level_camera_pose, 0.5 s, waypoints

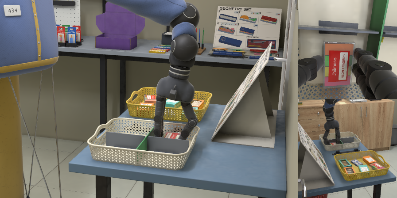R 64 487 1407, -16 99 4, -96 -17 23, 47, tips 0 -50 178, 15 19 191, -15 19 190. Base. Camera 532, 1 26 96, 100 -2 0
R516622602484599504404483523047t500500500i500500500m500500500 B500500500

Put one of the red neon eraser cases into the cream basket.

R516624602484599504404484523032t500508499i500492499m500493499
